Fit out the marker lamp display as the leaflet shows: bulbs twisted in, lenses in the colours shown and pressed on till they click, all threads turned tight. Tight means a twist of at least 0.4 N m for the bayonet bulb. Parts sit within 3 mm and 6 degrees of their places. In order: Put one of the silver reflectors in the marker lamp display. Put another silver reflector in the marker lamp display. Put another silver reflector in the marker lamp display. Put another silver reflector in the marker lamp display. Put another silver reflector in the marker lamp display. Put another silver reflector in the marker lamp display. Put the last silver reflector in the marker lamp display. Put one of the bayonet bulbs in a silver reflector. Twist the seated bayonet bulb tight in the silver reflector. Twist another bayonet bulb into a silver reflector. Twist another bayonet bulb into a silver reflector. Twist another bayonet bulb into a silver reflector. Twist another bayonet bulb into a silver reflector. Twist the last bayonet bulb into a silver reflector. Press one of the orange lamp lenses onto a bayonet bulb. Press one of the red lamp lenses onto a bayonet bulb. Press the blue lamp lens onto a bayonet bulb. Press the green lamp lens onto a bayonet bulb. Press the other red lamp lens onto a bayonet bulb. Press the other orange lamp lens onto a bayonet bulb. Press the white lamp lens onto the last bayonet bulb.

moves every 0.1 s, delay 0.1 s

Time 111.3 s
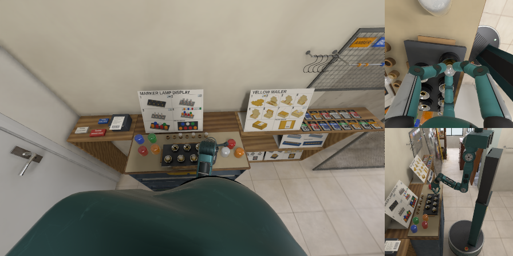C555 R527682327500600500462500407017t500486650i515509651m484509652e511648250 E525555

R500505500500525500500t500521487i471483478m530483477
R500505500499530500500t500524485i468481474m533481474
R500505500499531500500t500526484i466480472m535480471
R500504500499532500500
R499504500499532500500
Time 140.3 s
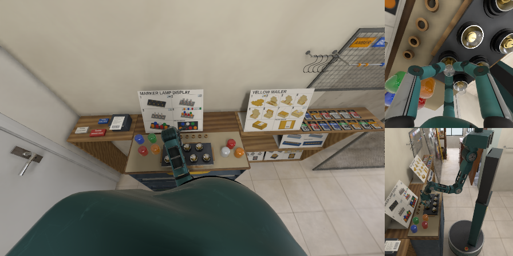C555 R477681342500600500516500401018t500483651i516509651m485508651e502645267 E525555

R499505500t500519490i476485484m523487486
R499504500
R500503500500508500500
R500502500500526500500
R500502500500540500500
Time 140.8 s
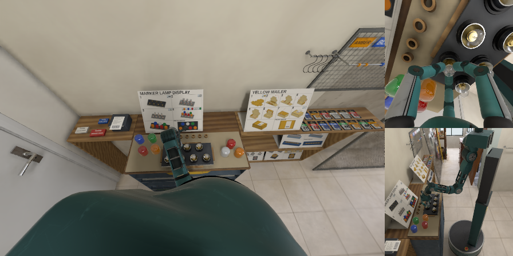C555 R477682343500600500499500400018t500483651i516509651m485509651e501645268 E525555

R500502499500545500500
R500502499500546500500
R499501499500546500500
R499501499500546500500
R499501500499546500500
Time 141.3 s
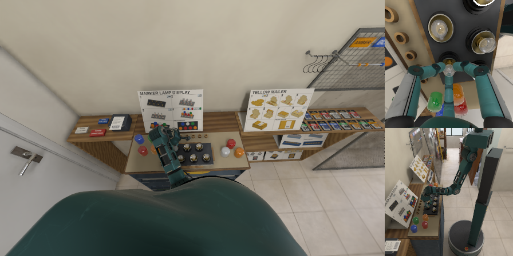C555 R477682343500600501426500433018t500483651i516509651m485509651e494641274 E525555

R499500500499537500500t500511495i486491493m513492493
R499498499500520499500t500501500i498499500m501499500
R499496499500498499500t500499500i501500500m499500500
R499497499499475500500t500499500i501501500m499501500
R499498500500460501500t500499499i501501499m499501499
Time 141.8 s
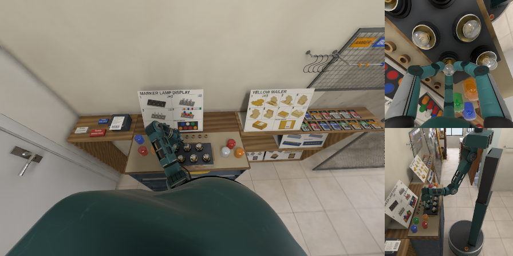C555 R477682342500600500415500447023t500480652i517510652m484509652e493640277 E525555

R500499500500455500500t500499499i502501499m498501499
R501500500500455500500t500497499i503502500m497502500
R501500500501455500500t500496499i502501500
R501500500501463500500t500504501i497499501m503498501
R500501500501480500500t500509501i492495501m508495501
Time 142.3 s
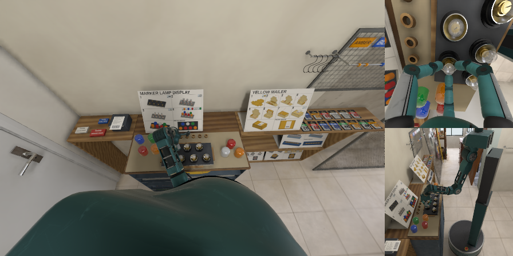C555 R477681342500600500479500402028t500477651i520511651m481511652e500644268 E525555

hold
Rt500499500i499500500m501500500
Rt500506496i491495494m509495494
R500502500t500515491i481489487m519489486
Rt500521488i474485482m526485481
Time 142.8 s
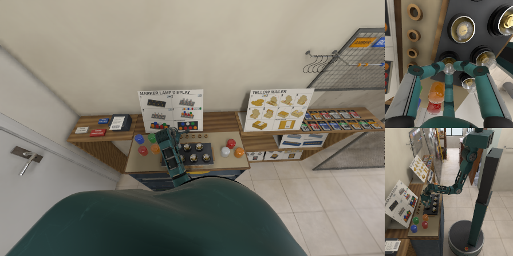C555 R477681343500600501484501401019t500482652i516509652m486508652e500644268 E525555

Rm525486483
R500501500499501500500t500522488i472484480m527484480
R500503500500507500500t500528483i466480472m534481472
R500505500500515500500t500528482i465480471m535480470
R500505500500524500500
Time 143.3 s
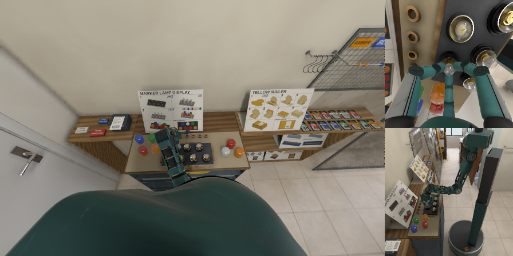C555 R477682343500600501474501404017t500484651i516509651m486508651e499644269 E525555

R500505500499530500500t500528482
R500505499499533500500
R500505499499534500500
R500505499499534500500
R500505499499533500500
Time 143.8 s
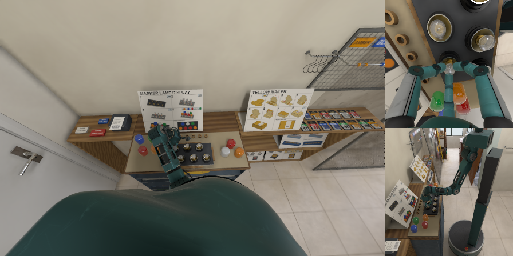C555 R477682343500600501426500433016t500485650i516509651m487507651e494641275 E525555

R500505498499523500500
R500506498499511499500m532482473
hold
hold
R501503497t500522487i469482478m526486480
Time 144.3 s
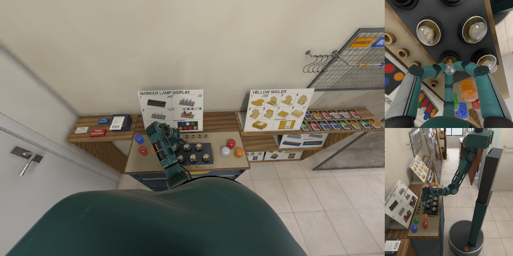C555 R476682343500600501415500447015t500485650i517510651m489507650e492640278 E525555

R500501497t500509496i487492494m511494494
R500501497t500499500i500500501m501500500
Rt500499500i501501500m499500500
Rt500499500i501501500m499501500
Rt500499499i502501499m499501499
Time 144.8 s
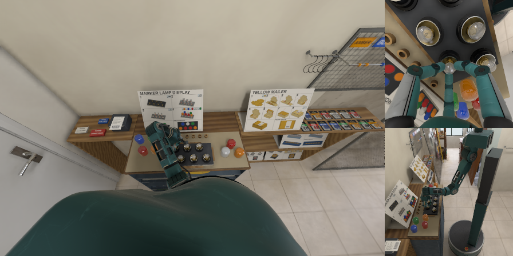C555 R477681343500600500414500448020t500482651i518511652m486508651e492640278 E525555

Rt500496500i504503500m495503500
Rt500493500i505503500m492505500
R499499499500500500500t500492502i503502501m490506502
R495492499t500495501m494503501
R489486500500499500500t500495501i503502501m495503502
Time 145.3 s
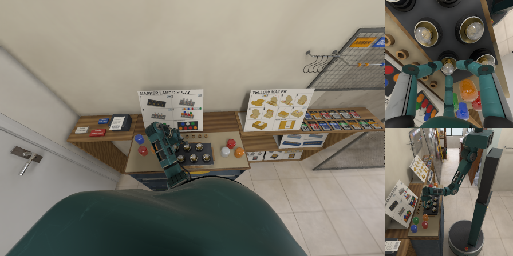C555 R476680342500600500414500449036t500474652i523513652m477513652e492639278 E525555

R476485500500498500500t500491500i508504500m492504501
R464487499500496500500t500486500i512507500m488507501
R456492499500495500500i511506500
R454497499500495500500
R457500498500495500500
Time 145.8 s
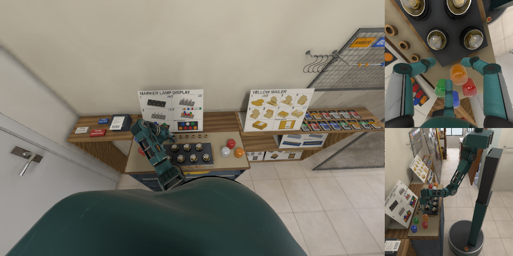C555 R457675342501600500418501443063t500460652i535520653m466520653e482634282 E525555

R464501498500496501500
R475502499500497501500
R485503500
R494503500
hold
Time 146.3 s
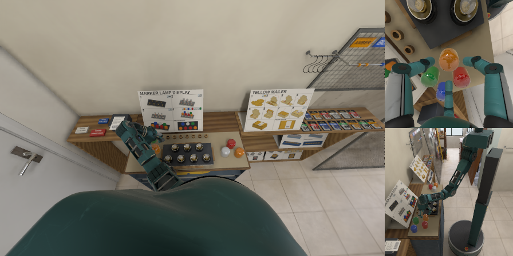C555 R445676341500600500421500439065t500459652i536521653m465520653e475630283 E525555

hold
R500501500
R500511500
R501522500
R501525500
R500520500t500502500i497499500m503498500
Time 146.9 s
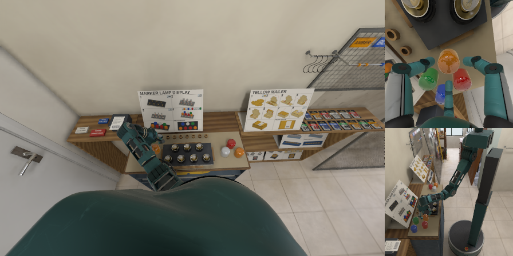C555 R445682341500600500421500439065t500459652i536521653m465520653e476631282 E525555

R500512500t500508500i493496500m508495500
R500505500t500512500i489494500m511494500
R500501500t500512500i490494500m506496500
Rt500501500i499500500m502499499
Rt500512495i484491493m517490492
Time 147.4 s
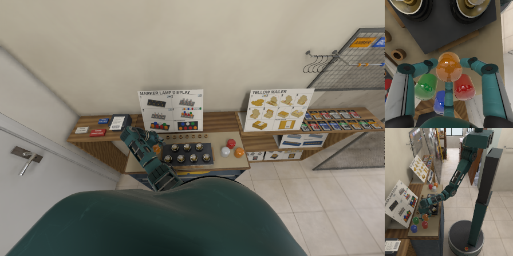C555 R445687341500600500421500439051t500466653i530517654m470517654e476631282 E525555

Rt500524489i470483483m532481482
R500499500t500534483i460477474m541476473
R501490499500498500500t500533484
R502478499500495500500m540477474
R505466496500491500500i462478476
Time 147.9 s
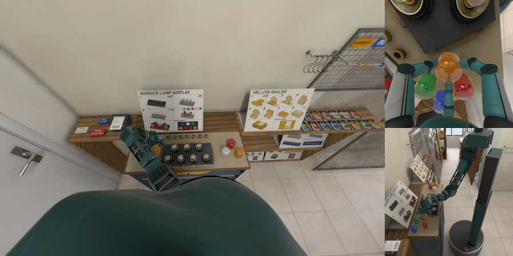C555 R445684341500600500422500437048t500467652i528516652m472516652e476632282 E525555

R509459493500489500500
R516457488500489500500
R524460482499489500500
R532473475499490499500
R538488471500491499500
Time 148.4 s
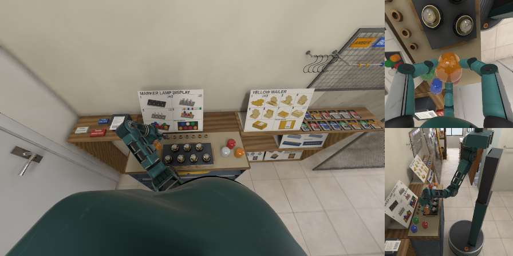C555 R453663335499600501436500423048t500467652i528516652m472516652e483637276 E525555

R537503472500493500500
R532516475499494500500
R519529486
R506537496
R500531500
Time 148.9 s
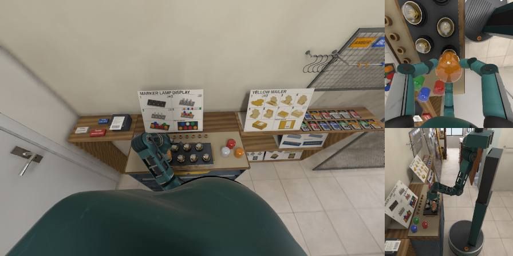C555 R468670324500600500444500417048t500467652i528516652m472516652e495645264 E525555

R499521500
R499510500
hold
hold
hold
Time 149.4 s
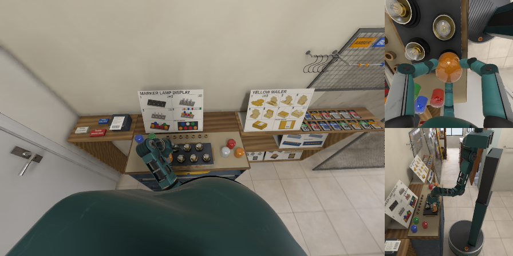C555 R468678323500600500444500417048t500467652i528516652m472516652e497645262 E525555

R500502500
R500505501
R500508501
R500509500
R501511499
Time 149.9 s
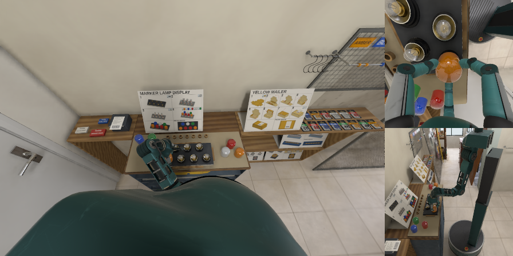C555 R468680324500600500444500417048t500467652i528516651m472516652e497646261 E525555

R500514499
R500513500
R500516500
R500516500
R500514500t500524490i470483484m531482483
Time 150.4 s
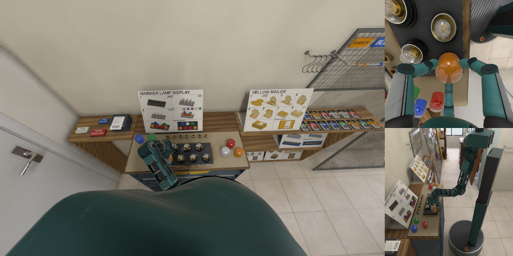C555 R467682325499600502444501417048t500468651i528516651m472516651e497646262 E525555

R500507501t500509498i489494497m512493497
R500501501t500499500i500500501m500500501
R500500500t500499500i501500500m499500500
R500500500t500498500i501500500m499501500
Rt500498500i501500500m499501500
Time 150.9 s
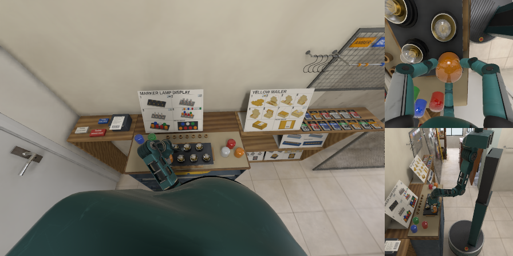C555 R468682323500600500444500417053t500465652i530517652m470517652e498646260 E525555

Rt500496500i504502500m496502500
Rt500495500i505503500m495503500
R500498501t500496501
R500490500t500498501i502501501m498501500
R498481501500499500500t500499501i501501501m499501500
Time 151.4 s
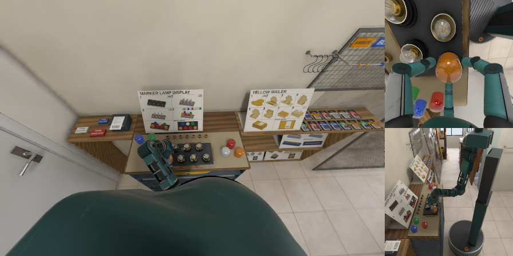C555 R468681323500600500444500417064t500460652i535520652m465520652e497646261 E525555

R492477503500495500500
R483478506500491500500
R474486509500487500500
R468494511500484500500
R464499512500482500500
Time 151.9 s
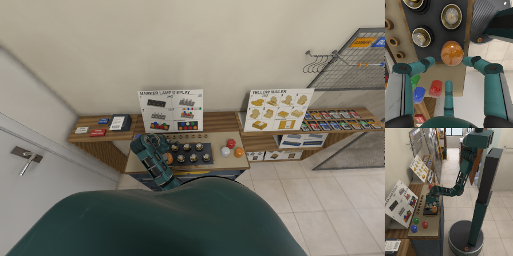C555 R460672327500600500457500410065t500459653i535520653m465520652e490643267 E525555

R463500513500482500500
R463500513500483500500
R463499513500483501500
R461500514500483501500
R461501514501483501500
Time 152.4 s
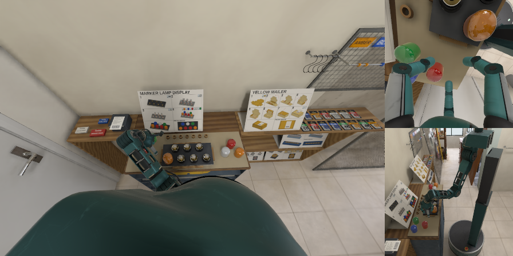C555 R439671333500600500489500401065t500459653i535520653m465520652e480637274 E525555

R465503513501485501500
R472507510500488501500
R485511505500493501500
R496512501
R501508500
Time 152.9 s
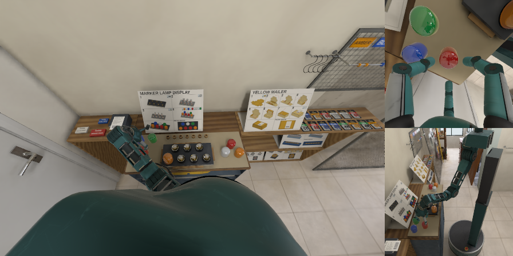C555 R425675338500600500510500401065t500459653i535520653m465520652e475633278 E525555

hold
hold
hold
R500511500
R501522500
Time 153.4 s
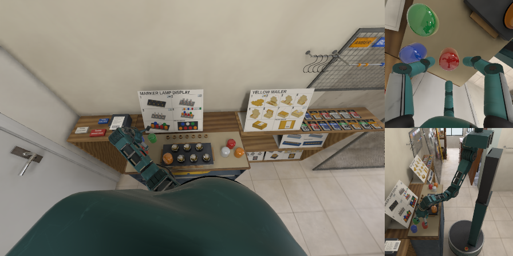C555 R425677339499600500510500400065t500459653i535520653m465520652e475633277 E525555

R502525499
R501521500t500503500i497498500m502499500
R500512500t500509500i492496500m507496500
R500505500t500513500i489494500m510494500
Ri490494500m510494500
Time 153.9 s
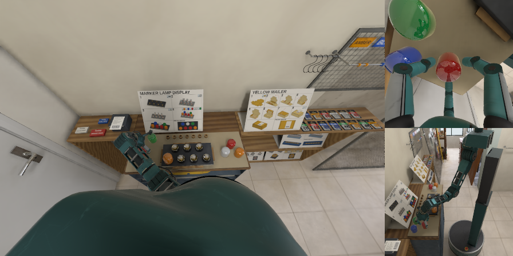C555 R426687338500600500510500400056t500464653i531518653m468519652e476634277 E525555

Rt500508497i489493496m511494497
Rt500520491i473485486m526485487
Rt500531484i462478475m538478476
R500499500t500532484i461478474m538478475
R500490500500499500500
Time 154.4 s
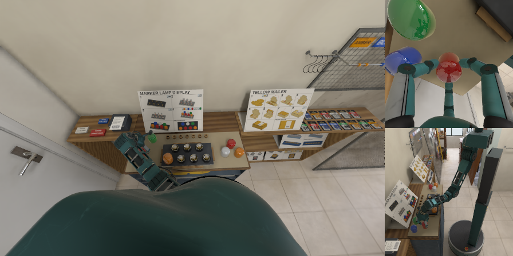C555 R426687338500600500510500400048t500468652i528516652m471517652e476634276 E525555

R502480499500498500500
R509469498500497500500
R517463496500496500500
R527463494500496500500
R535466492500496499500
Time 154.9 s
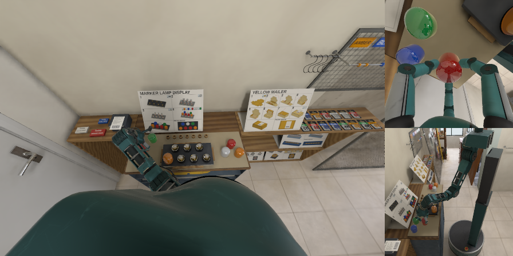C555 R431673337499600500515501401048t500469652i528516652m471517652e480636276 E525555

R542473490
R545480489
R549488489
R550494489
R550498489499501500500
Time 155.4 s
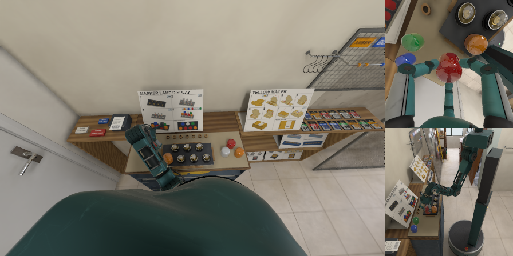C555 R454661332500600501518501402048t500469652i528516652m471517652e492642270 E525555

R550499489499503500500
R550500488499504499500
R549502488500504499500
R543510490500504499500
R535519492500504499500
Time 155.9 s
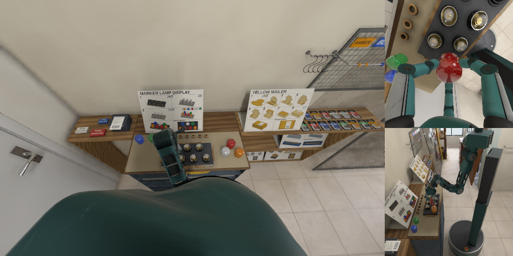C555 R481662326499600501512501401048t500469652i528516652m471517652e504647260 E525555

R519529496
R506535499
R500530500
R499519500500500500500
R500509500
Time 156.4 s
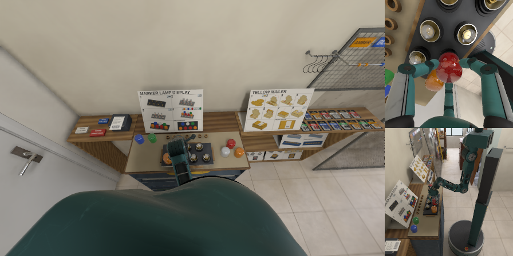C555 R488677324500600500509500400048t500469652i528516652m471517652e509648251 E525555

hold
hold
hold
R499502500
R498504500500499500500i461478474m539479475
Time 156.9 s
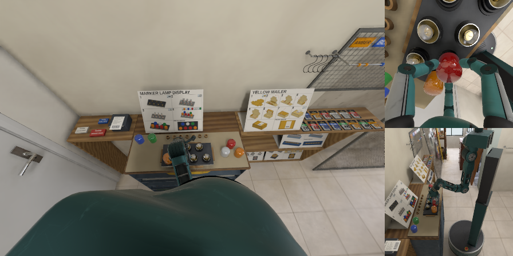C555 R488678324500600500509500400048t500469652i528516652m471517652e509648250 E525555

R499507500
R500509500500499500500
R501511499
R501515499t500530486i462479476m539479475
R502519499t500530485m538478476
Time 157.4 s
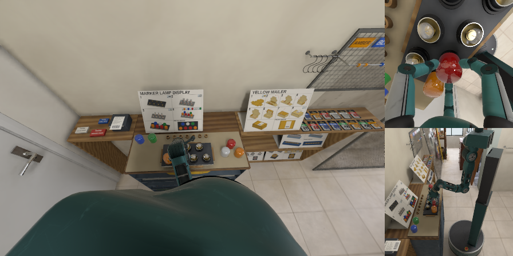C555 R487680326500600501511501401048t500469651i528516650m471517652e509648250 E525555

R502521499
R503519498i464479480
R500513498t500523490i470483485m530483485
R499506499t500508498i489494497m511494498
R499499499t500500501i500500501m500500501
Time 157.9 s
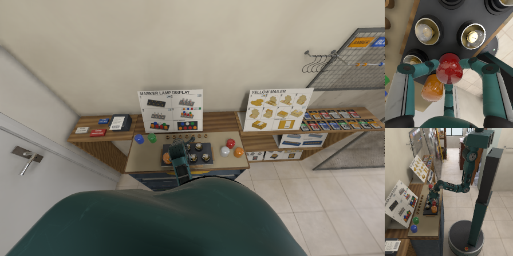C555 R487682326499600502511502401048t500469651i528516650m471517650e509648250 E525555

R499499499t500499500i501500500m499500501
Rt500499500i501500499m499501500
Rt500498499i500500499m499501500
R500499499t500497500i502501500m497502500
Ri502501500
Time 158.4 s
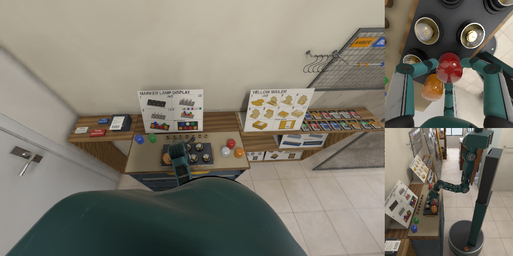C555 R487682325500600500511500401055t500465651i531518651m469518652e509648249 E525555

R500498500i501501500m499501500
R500490500t500499500
R499481501t500497500i501501500m498501500
R493472504500499500500t500496501i502501501m498501501
R484470508500497500500i503502501
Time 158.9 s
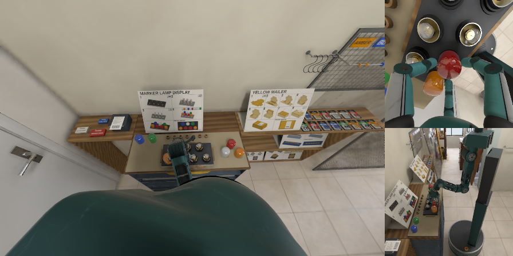C555 R487676325500600500511500401060t500462651i533519651m466519652e508648253 E525555

R470479515500495500500t500497501m498501501
R458492521499494500500
R453498523499494500500
R452499523500494500500
R453500522501495501500
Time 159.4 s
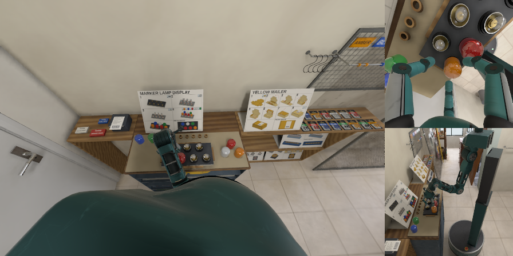C555 R468669334500600500520499402065t500459653i535520652m464521653e497644268 E525555

R454500522501496501500
R454500523500497501500
R453500523500497501500
R453500523
R453500523501498500500
